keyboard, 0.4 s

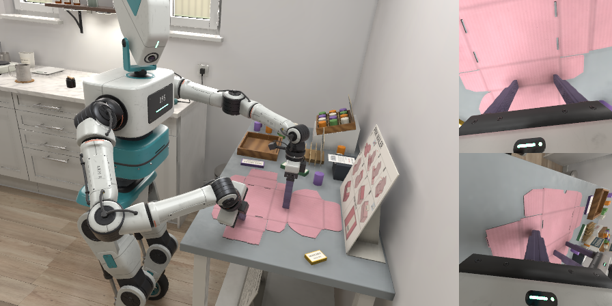R 90 671 943, 27 74 61, 30 -67 67, 0. L 269 676 1087, 0 100 0, 25 0 97, 96. Base. Camera 1554, 3 42 91, 100 -7 0

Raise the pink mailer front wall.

R> a22 f6 s6 L> a22 f5 s7 i1 j3
